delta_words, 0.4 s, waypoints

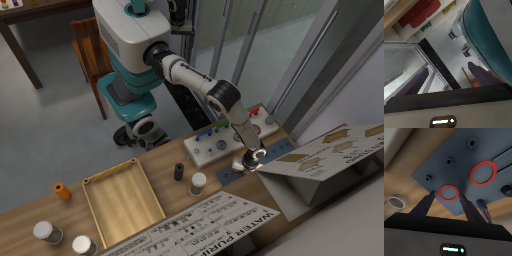R 309 1141 401, -8 96 -28, 96 0 -28, 82. L 6 936 1022, 1 100 0, -100 1 -6, 128. Base. Camera 1164, 8 85 52, 100 -9 0

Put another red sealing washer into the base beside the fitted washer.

R down 3 near 1 tipaway 0 L right 0
